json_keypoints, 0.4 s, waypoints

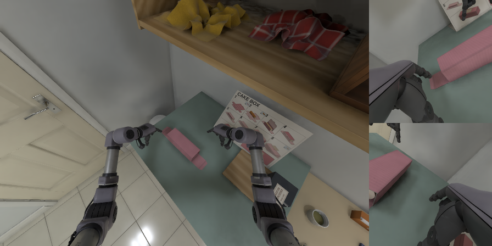R 569 -196 91, 4 4 -100, 81 59 5, 72, tips 16 -13 123, 26 105 125, 5 44 74, -11 40 66, -27 38 60. L 571 190 94, 4 -4 -100, -81 58 -6, 72, tips 15 12 123, 26 -105 125, 5 -44 74, -11 -40 66, -27 -38 59. Base. Head 0 57. Camera 230 -1 786, 54 0 -84, 0 -100 0
{"right": {"points": [564.9, -200.4, 211.3, 532.2, -222.9, 89.2, 606.5, -169.3, 93.8], "thumb": [15.7, -12.5, 122.8], "index": [25.9, 104.8, 124.7], "middle": [5.0, 43.6, 74.5], "ring": [-11.3, 40.1, 66.1], "little": [-27.0, 37.6, 59.8]}, "left": {"points": [566.5, 194.7, 213.5, 533.9, 216.5, 91.2, 608.2, 163.0, 96.2], "thumb": [14.8, 12.5, 122.9], "index": [25.8, -104.7, 124.7], "middle": [5.0, -43.7, 74.0], "ring": [-11.3, -39.9, 65.8], "little": [-27.1, -37.8, 59.1]}, "base": [0.0, 0.0, 0.000], "head": [-0.001, 0.999]}

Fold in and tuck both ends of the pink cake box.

{"right": {"points": [565.1, -198.7, 211.1, 532.4, -221.1, 88.9, 606.5, -167.5, 93.6], "thumb": [15.5, -12.6, 122.7], "index": [26.1, 104.7, 124.8], "middle": [5.0, 43.0, 74.0], "ring": [-11.2, 39.6, 65.7], "little": [-26.9, 37.5, 59.4]}, "left": {"points": [566.6, 196.4, 213.9, 534.2, 218.1, 91.6, 608.2, 164.9, 96.5], "thumb": [14.9, 12.5, 123.0], "index": [25.8, -104.7, 124.8], "middle": [5.0, -43.9, 73.7], "ring": [-11.4, -39.9, 65.9], "little": [-27.1, -37.8, 59.2]}, "base": [5.8, 65.8, -0.115], "head": [-0.002, 1.001]}
